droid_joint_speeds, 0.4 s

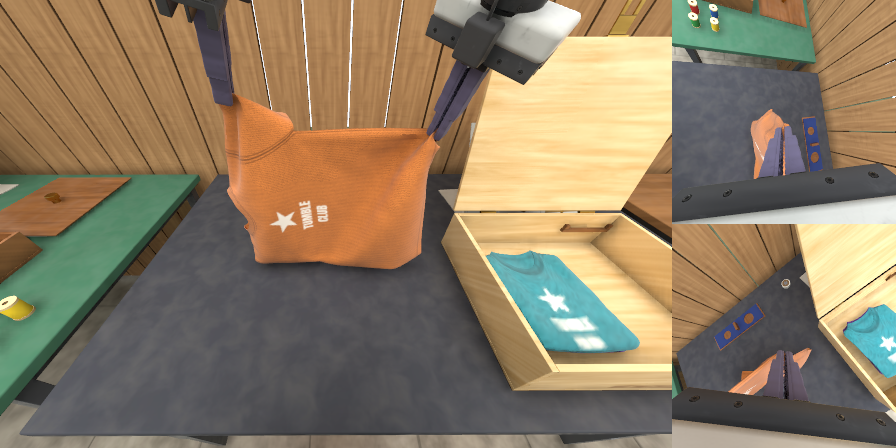R joints 144 31 -118 90 -65 78 -85, 536 -171 1155, 42 0 -91, -64 -71 -30, 3. L joints 137 20 -101 78 -79 104 -34, 524 163 1211, 41 29 -87, 90 2 43, 4. Torso joints 311. Base. Head 0 42. Camera 154 0 1287, 74 0 -67, 0 -100 0

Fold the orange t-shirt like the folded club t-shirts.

[0.00, 0.00, 0.00, 0.00, 0.00, 0.00, 0.00, 1.00, 0.00, 0.00, 0.00, 0.00, 0.00, 0.00, 0.00, 0.95, 0.000, 0.000, 0.000, 0.000, 0.00, 0.00]
